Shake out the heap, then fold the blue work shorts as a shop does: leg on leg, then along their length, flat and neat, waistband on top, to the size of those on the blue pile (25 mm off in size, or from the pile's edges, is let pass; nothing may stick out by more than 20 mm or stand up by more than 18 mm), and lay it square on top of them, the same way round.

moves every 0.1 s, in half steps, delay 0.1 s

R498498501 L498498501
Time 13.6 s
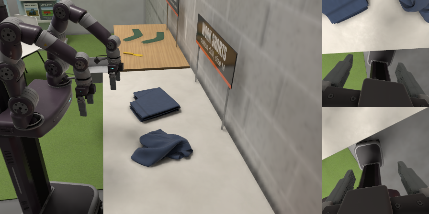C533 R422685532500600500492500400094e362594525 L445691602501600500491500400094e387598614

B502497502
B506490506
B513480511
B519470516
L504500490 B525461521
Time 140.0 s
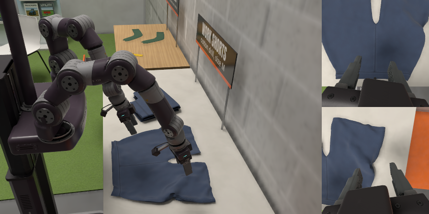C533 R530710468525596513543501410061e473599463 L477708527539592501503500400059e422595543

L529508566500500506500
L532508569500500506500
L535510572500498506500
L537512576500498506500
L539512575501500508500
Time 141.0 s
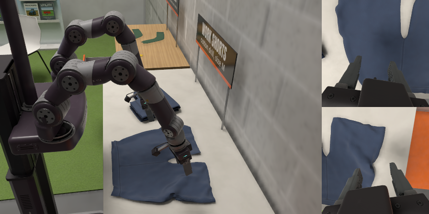C533 R530710468525596512543501410061e473599463 L496716564526596500501499400059e453596561

L549530575501508493500
L555536579501512491500
L558540580501512491500
L560544579501512491500
L562546581500514489500
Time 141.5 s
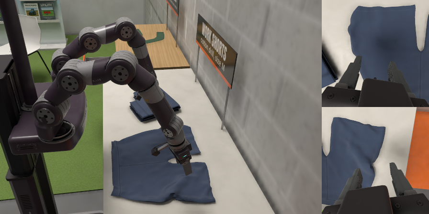C533 R530710468525596512543500410061e473599463 L510726584531595496492499400059e463606577

L562546579500514489500
L561544577500512489500
L556544570501512491500
L550542566501510491500
L545536558501510491500
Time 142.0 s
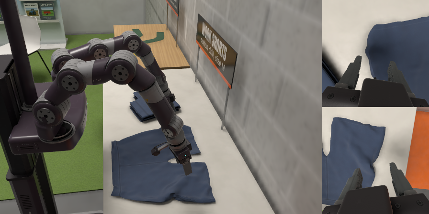C533 R529710468525596512543500410061e473599463 L525739603537593491479499402059e466626591

L541532548501508491500
L533524539501506493500
L522516528500504496500
L512506514500502496500
hold
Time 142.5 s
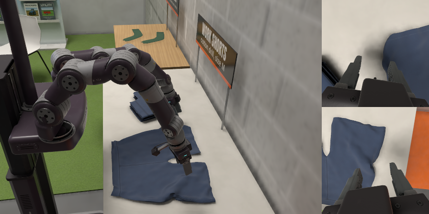C533 R530710468525596512543500410061e473599463 L533746614540591488473499404059e465645597

hold
hold
hold
hold
L499496498
L501496497
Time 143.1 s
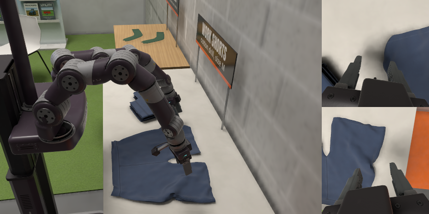C533 R530710468525596512543500410061e473599463 L534746614541591489473500404059e465646597

hold
hold
hold
L496502489500494500500
L496506480501486502500
L495510472501482502500
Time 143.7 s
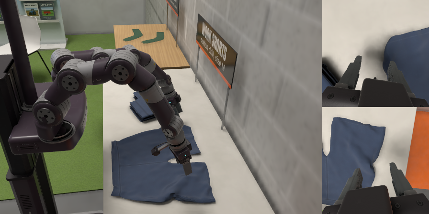C533 R530710468525596512543500410061e473599463 L534746613541591489475500403059e465646596

L494512468501478502497
L493516466501478502497
L494516470501482502500
L495520476500488500500
L497522486500494500500
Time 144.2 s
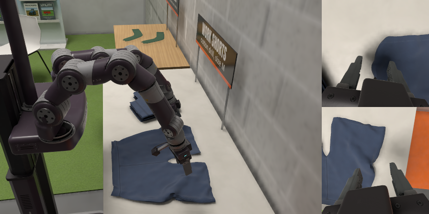C533 R530710468525596512543501410061e473599463 L533751606541591497493500400056e468644590

L497526493
L498526494
L499524496
L497518497
L497510499
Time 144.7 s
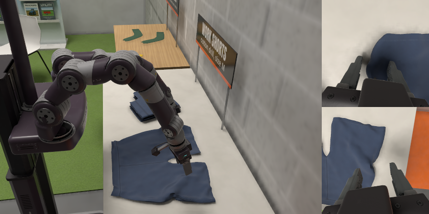C533 R530710468525596512543500410061e473599463 L534758603540591498495500400056e468651588

hold
hold
hold
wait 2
L496496500
hold
